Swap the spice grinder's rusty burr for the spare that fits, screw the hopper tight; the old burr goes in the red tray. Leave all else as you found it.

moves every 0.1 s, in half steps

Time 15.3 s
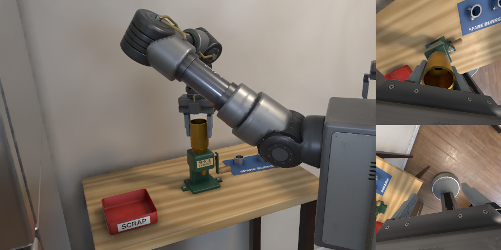C520 R640583487500600500592500460110e667497423 L502604499500600500596500471057e476520444

L500500500500388500500e515480498
L500500500500408500510
L500500500500444500509
L500500500500478500500
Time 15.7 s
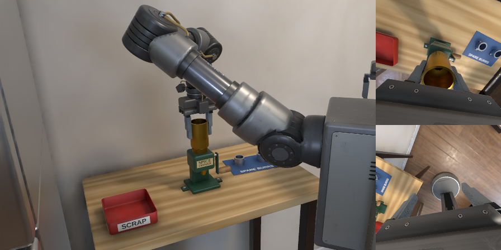C520 R640583487500600500592500460110e667497423 L502603499500600500590500544057e477518443

hold
hold
hold
hold
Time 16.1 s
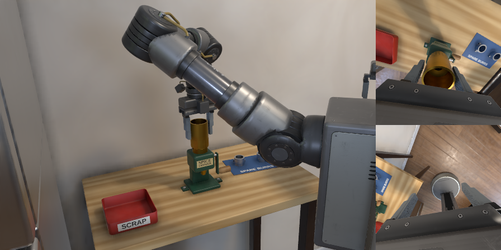C520 R640583487500600500592500460110e667497423 L502604499500600500589500546066e477518443

hold
L500500500500534500500
L500500500500572500500
L500500500500602500500
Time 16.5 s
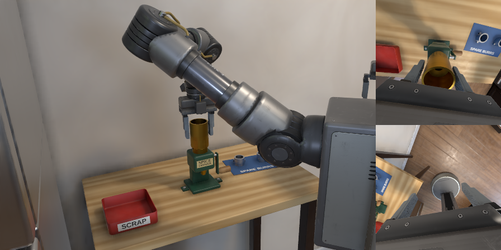C520 R640583487500600500592500460110e667497423 L502604499500600500599500515066e477517443

L500498500500618500500
L500498500500626500500e513486498
L503500499500628500500
L503500499500628500500
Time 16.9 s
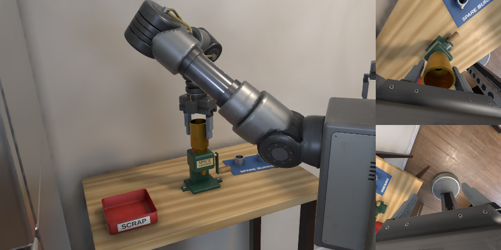C520 R640583487500600500592500460110e667497423 L502604499500600500574500433066e479515443

L501500498500626500500
L498500499500626500500
L498500499500628500500
L500498500500626500500
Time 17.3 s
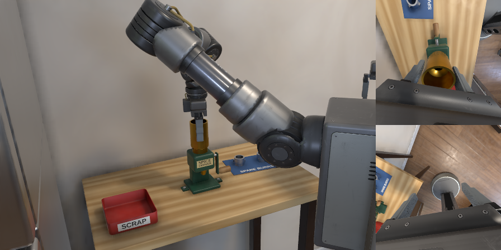C520 R640583487500600500592500460110e667497423 L502604499500600500495500400066e480514443

L502498501500626500500e513486498
L502498501500628500500
L500500500500628500500
L500500500500628500500e487512502
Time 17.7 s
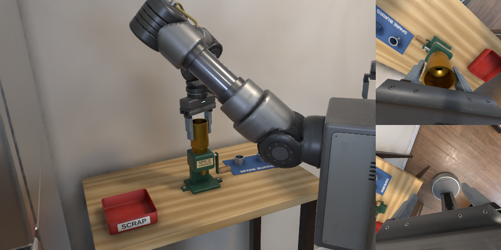C520 R640583487500600500592500460110e667497423 L502604499500600500419500442066e482512443

L498500499500626500500
L500500500500626500500
L501500498500626500500
L503500499500626500500
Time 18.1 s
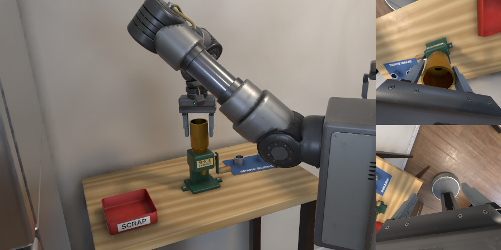C520 R640583487500600500592500460110e667497423 L502604499500600500404500527066e481513443

L501498498500624500500
L500500500500612500500
L498500499500594500486e490512501
L500500500500556500500
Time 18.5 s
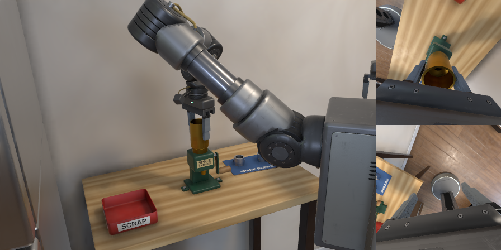C520 R640583487500600500592500460110e667497423 L502604499500600500446500584057e481512443

hold
L500500500500504500500
L500500500500494500500
L500500500500464500494
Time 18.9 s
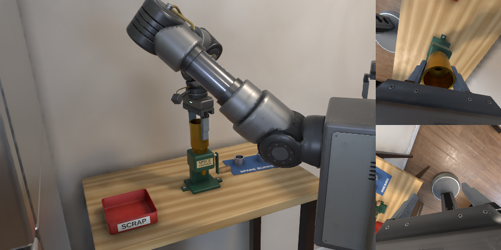C520 R640583487500600500592500460110e667497423 L502604499500600500446500584057e481513443

L500500500500430500500
L500500500500400500500
L500498500500382500500
L500498500500376500500
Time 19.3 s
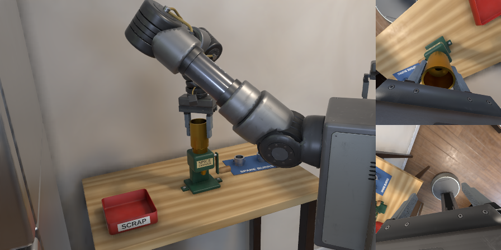C520 R640583487500600500592500460110e667497423 L502604499500600500408500538057e479515443

L500498500500374500500
L500498500502372501500
L500498500502372501500
L500498500502374501500
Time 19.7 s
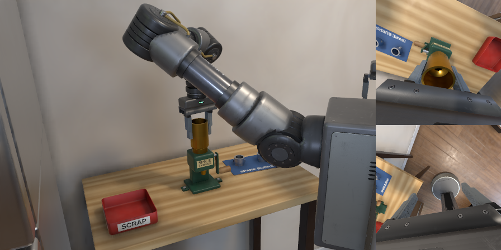C520 R640583487500600500592500460110e667497423 L502603499500600500418500443057e478517443

L500500500502374501500
L500500500502372501500
L500500500502372501500
L500500500502374501500
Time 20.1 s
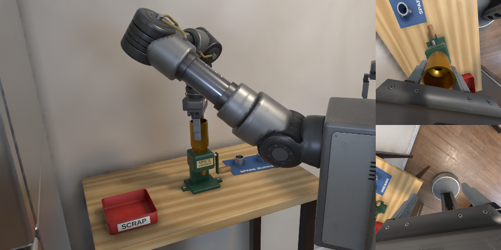C520 R640583487500600500592500460110e667497423 L502603499500600500494500400057e476519444

L500500500500374500500e513484498
L500500500500374500500
L500500500499372502500
L500500500500374500500
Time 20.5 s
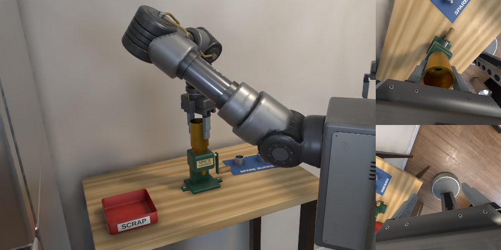C520 R640583487500600500592500460110e667497423 L502603499500600500574500433057e477518443

L500500500500372500500
L500500500500374500500
L500500500500376500500e499502502
L500500500500388500500
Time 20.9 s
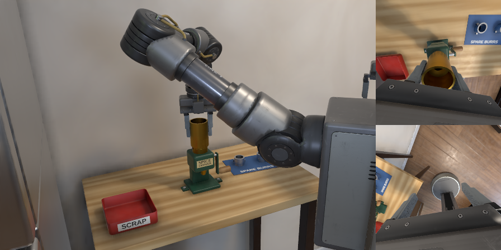C520 R640583487500600500592500460110e667497423 L502603499500600500599500514057e476519444

L500500500500408500510
L500500500500444500509
L500500500500478500500
hold
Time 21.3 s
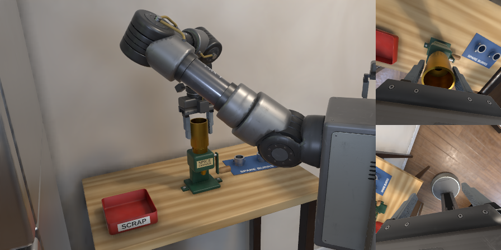C520 R640583487500600500592500460110e667497423 L502603499500600500589500546066e475520444

hold
hold
L501500498500534500500
L500500500500572500500
L500498500500602500500
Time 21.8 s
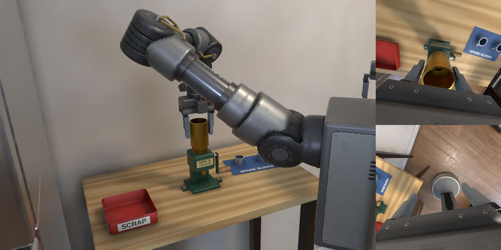C520 R640583487500600500592500460110e667497423 L502603499500600500597500524066e476520444

L500498500499616502500
L501500498499624502500
L503500499500628500500
L500498500500628500500
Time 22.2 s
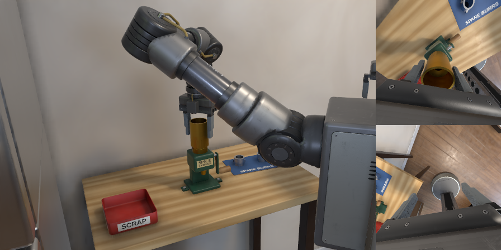C520 R640583487500600500592500460110e667497423 L502603499500600500582500443066e477518444

L500498500500628500500
L500500500500628500500e511486497
L500500500500628500500
L500500500500626500500
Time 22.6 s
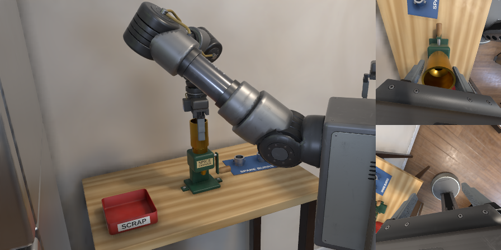C520 R640583487500600500592500460110e667497423 L502603499500600500506500400066e478516443

L501500498500626500500
L501500498500626500500
L500500500500628500500
L500500500500626500500
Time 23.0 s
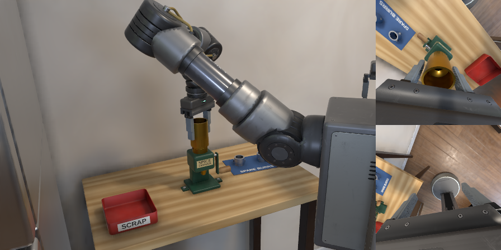C520 R640583487500600500592500460110e667497423 L502603499500600500434500425066e480514443

L500498500500626500500
L500498500500626500500
L500498500500628500500e513486498
L501500498500628500500
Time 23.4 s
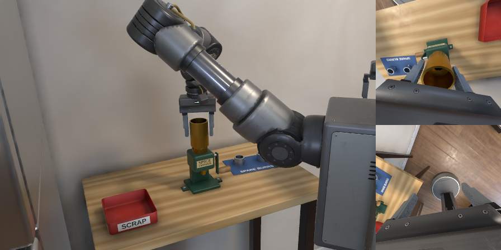C520 R640583487500600500592500460110e667497423 L502603499500600500401500516066e481512443

L501500498500624500500e494506501
L500500500500612500500
L499500502500594500486e493508500
L500500500500556500500
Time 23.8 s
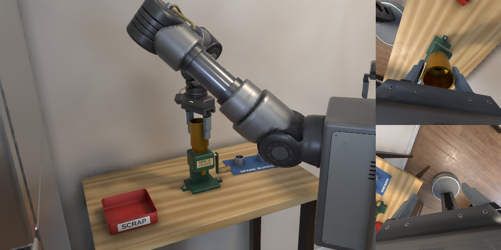C520 R640583487500600500592500460110e667497423 L502603499500600500441500581066e481513443

hold
hold
hold
hold
L500498500500494500495
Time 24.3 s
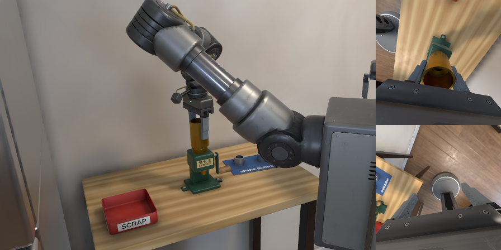C520 R640583487500600500592500460110e667497423 L502603499500600500449500586057e480513443

L500498500500466500500
L500498500500430500500
L500498500500400500500
L500498500500382500500
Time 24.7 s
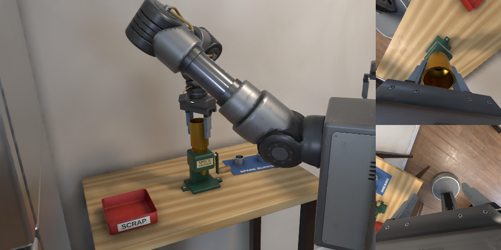C520 R640583487500600500592500460110e667497423 L502603499500600500418500558057e480514443

L500498500502374501500
L500498500502372501500
L500498500500374500500
L500498500500374500500
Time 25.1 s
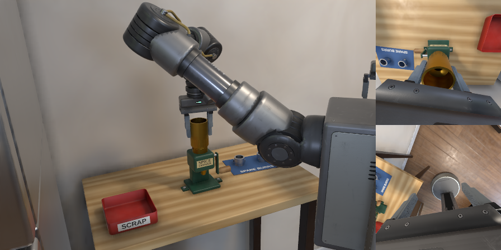C520 R640583487500600500592500460110e667497423 L502603499500600500404500473057e478516443

L500498500500374500500
L500498500500374500500
L500498500500372500500
L500498500500372500500
